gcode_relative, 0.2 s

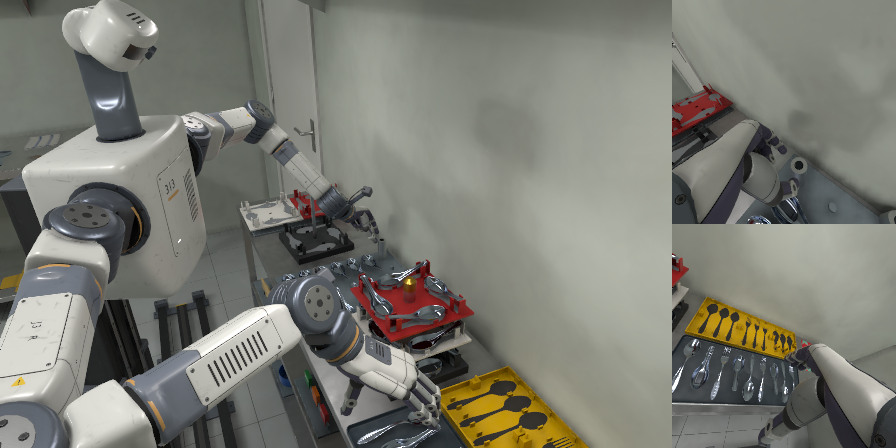R 489 -299 290, 0 0 -100, 100 0 0, 96, tips 15 -12 123, 21 106 124, 4 106 125, -13 107 122, -28 104 102. L 495 564 96, 50 -7 -87, -14 -99 0, 24, tips 15 -19 124, 15 -74 125, 6 -44 74, -10 -40 66, -21 -39 59. Base. Camera 464 -792 847, -6 88 -46, 100 4 -5

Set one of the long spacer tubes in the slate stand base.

T2 G91 G1 X0.9 Y0.5 Z-1.2 A0.0 B0.0 C0.0 S24.6
